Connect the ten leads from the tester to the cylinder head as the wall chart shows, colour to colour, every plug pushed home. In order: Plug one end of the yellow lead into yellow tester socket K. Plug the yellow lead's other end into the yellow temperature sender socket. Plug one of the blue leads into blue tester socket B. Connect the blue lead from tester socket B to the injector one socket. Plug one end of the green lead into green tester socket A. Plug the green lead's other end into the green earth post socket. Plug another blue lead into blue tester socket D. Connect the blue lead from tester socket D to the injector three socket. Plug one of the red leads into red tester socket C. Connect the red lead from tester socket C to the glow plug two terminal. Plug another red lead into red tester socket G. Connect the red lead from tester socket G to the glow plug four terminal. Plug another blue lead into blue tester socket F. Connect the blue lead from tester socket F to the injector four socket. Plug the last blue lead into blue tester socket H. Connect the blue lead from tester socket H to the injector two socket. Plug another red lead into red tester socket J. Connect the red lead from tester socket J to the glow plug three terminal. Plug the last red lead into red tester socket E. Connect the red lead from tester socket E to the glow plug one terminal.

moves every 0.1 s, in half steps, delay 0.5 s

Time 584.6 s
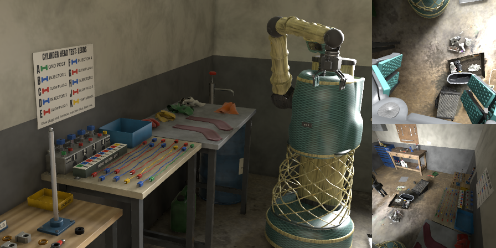C516 R669605780500600500579500439112e626543892

hold
B502500500
B506500501
B511500503
B517500504
B523500505
B529500506
B535500508
B540500509
B545500510
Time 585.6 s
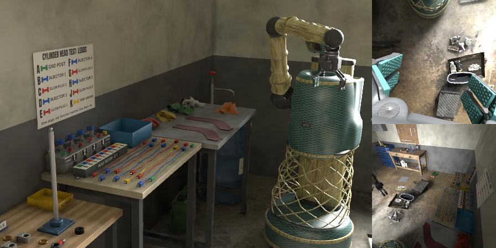C516 R668605777500600500580500440112e624543889

B549501511
B554501512
B558501511
B561501512
B565501513
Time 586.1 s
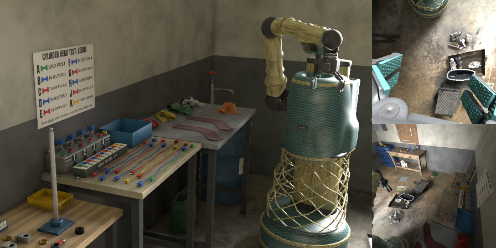C516 R660605759500600500581500442112e613543869

B567501513
B569501514
B572501515
B573501515
B574501515
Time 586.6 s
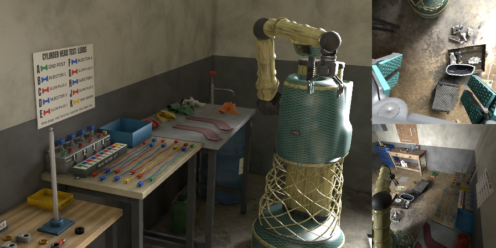C516 R651605734500600500584500446112e601543845

B574501516
B573501516
B573501515
B572501515
B571501515
